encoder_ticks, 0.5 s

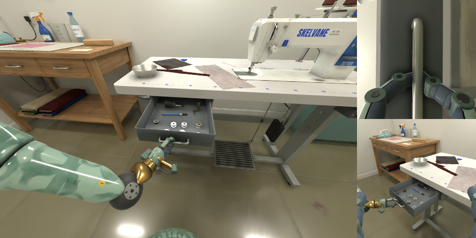R joints 31 34 -6 108 121 -81 35, 367 -95 356, -7 99 -7, 100 8 4, 83, tips 0 -49 96, 0 49 97. L joints -31 33 -27 94 -102 -61 136, 227 272 24, 94 34 -10, -10 -3 -99, 0, tips 0 4 95, 0 -1 94. Torso joints 320. Camera 88 68 308, 48 61 -62, 78 -62 0
2404,2434,1979,3275,3422,1125,2444,83,0,-49,96,0,49,97,1699,2424,1740,3122,887,1358,3597,0,0,4,95,0,-1,94,320

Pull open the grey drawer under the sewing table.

2404,2433,1979,3274,3422,1125,2444,83,0,-49,96,0,49,97,1654,2426,1733,3156,881,1336,3602,34,0,21,96,0,-22,97,320
